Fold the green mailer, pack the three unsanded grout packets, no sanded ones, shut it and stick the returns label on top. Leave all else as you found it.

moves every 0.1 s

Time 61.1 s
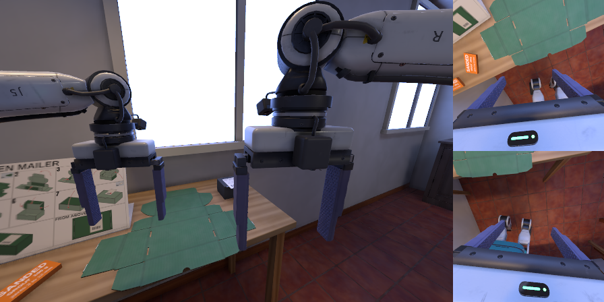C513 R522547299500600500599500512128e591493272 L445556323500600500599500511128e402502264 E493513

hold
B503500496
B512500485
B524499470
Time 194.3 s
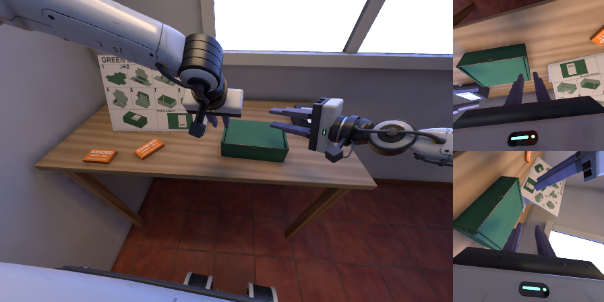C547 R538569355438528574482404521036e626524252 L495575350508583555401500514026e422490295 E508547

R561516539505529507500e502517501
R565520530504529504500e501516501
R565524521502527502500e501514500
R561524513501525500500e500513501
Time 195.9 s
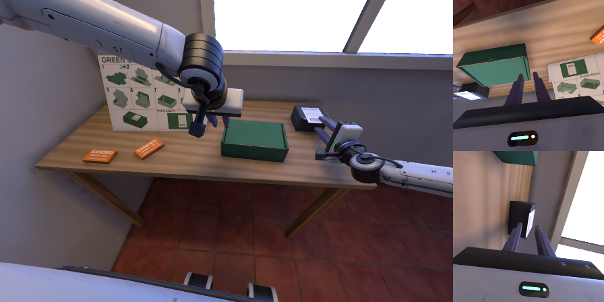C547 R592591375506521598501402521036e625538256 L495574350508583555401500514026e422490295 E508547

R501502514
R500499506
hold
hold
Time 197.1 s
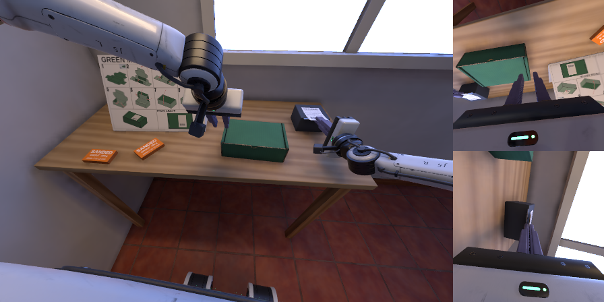C547 R592588378506521598501402521000e624537257 L495575350508583555401500514026e422490295 E508547

R496457492e506474489
R484463489e503479493
R471479486500501500500e498488502
R459492484500502500500e491494514
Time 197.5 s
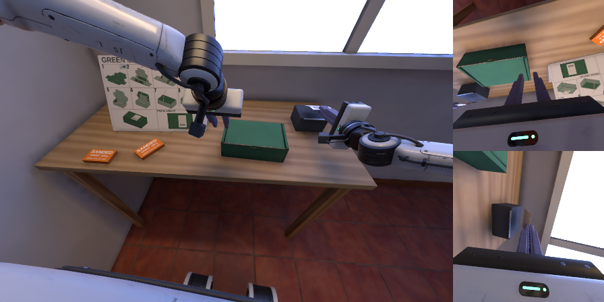C547 R585573373507521597502402521000e625528255 L495574350508583555401500514026e422490295 E508547

R453499482e487498521
R450502481500501500500e481500527
R450503481500502500500 L502501502
R450503481 L508504516
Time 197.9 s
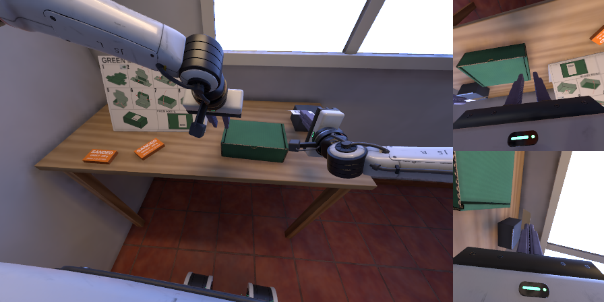C547 R564574365509522597502402521000e618528266 L495575350508583555401500514026e423491295 E508547

R450502482501501500500 L515504530
R450503482501502500500e464506534 L518506536
R450503481e459506533 L519506537
R450502481500501500500e456507530 L519505537
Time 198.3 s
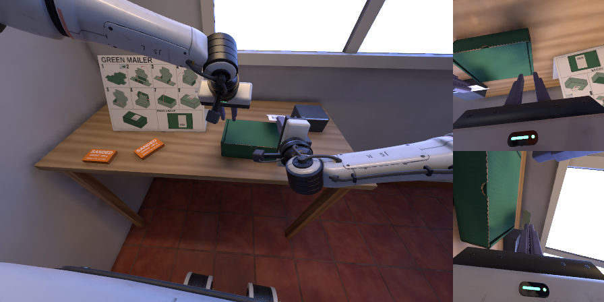C547 R542575356511521597502402521000e603531280 L502577365507583555401499514026e432497301 E508547

R454502482500502500500 L518505535
R471501489500501500500 L511503522
hold
R500499500
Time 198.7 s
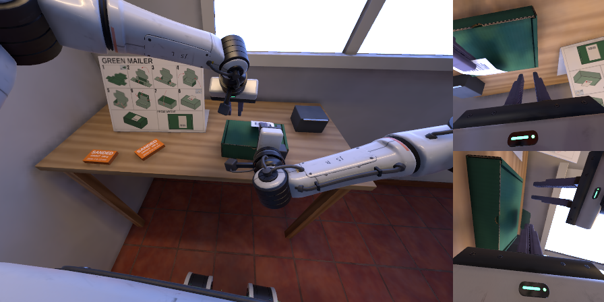C547 R529576351513521597503402521000e591535287 L507579374507583555401500514026e438502304 E508547

L501500500
hold
R500502500
R501509500
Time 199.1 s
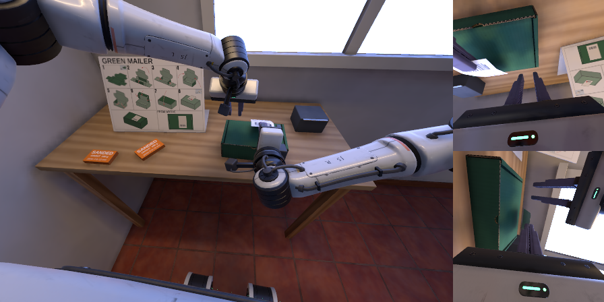C547 R529576351513521597503402521000e591535287 L507579375508583555401500514026e438502304 E508547

R501517500 L503500499
R500520498 L520504499
R499520495 L539507497
R500519495 L547509496
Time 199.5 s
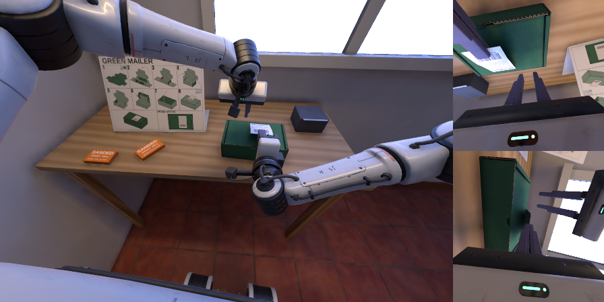C547 R529584351513521597503402521000e590540287 L516581374508583555401500514026e446504304 E508547

R500516496e494507502 L546509496
R499511497e496504502 L536512497e535514496
R500506499 L524515498
R500503500 L512517500
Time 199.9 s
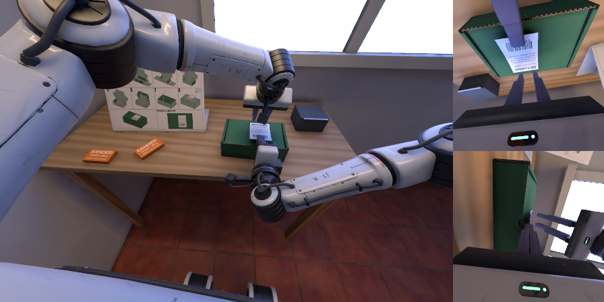C547 R529588349513521597503402520000e588542288 L531585373507583555401500514026e461510303 E508547

R500502500499500500516 L503519500
R500497500 L500513500
R500494500
L500504500
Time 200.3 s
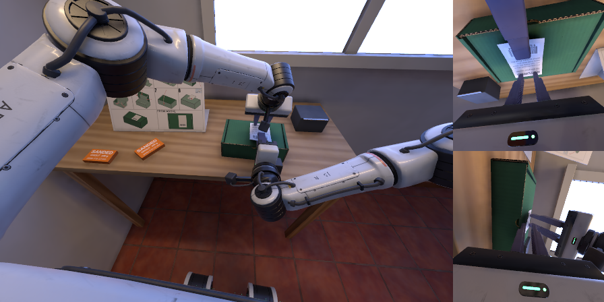C547 R529587350513521597503402521016e589542288 L533590373508583556401500514026e463512304 E508547

R499501497500500500497
R497501481
R496503467500500500484
R497515471e492513502
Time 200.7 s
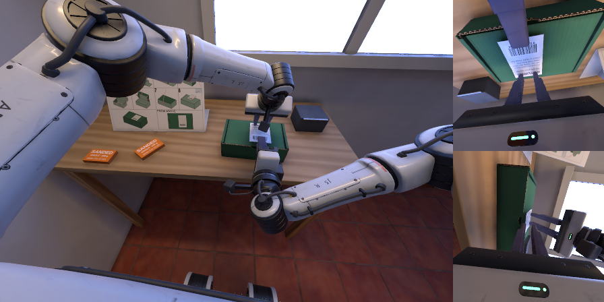C547 R528587342513520597503402520015e588544288 L532590373508583556401500514026e463512304 E508547

R498529483e490518501
R500523501e494513500
R501515511 L500504498
R502507510 L498505486
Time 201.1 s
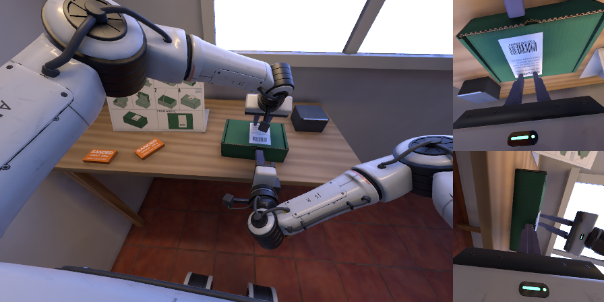C547 R528597340513521597503402520000e585549288 L532590373508582556401500514026e462512304 E508547

L496505472
L495505464
L495505463
L495505464
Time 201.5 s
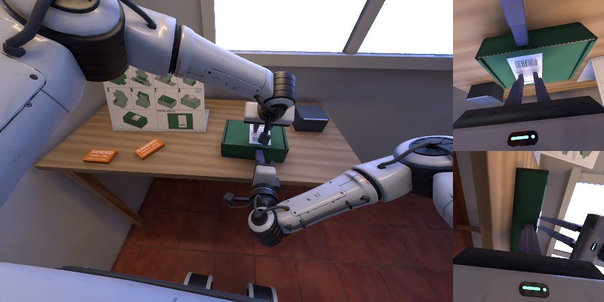C547 R528597341513521597503402521000e585549288 L531590360508582557401500514026e459506303 E508547

R500500501 L494502466
R499499496 L490487474
R499497491 L485470486498500500507
R498496487 L473469495e471477493
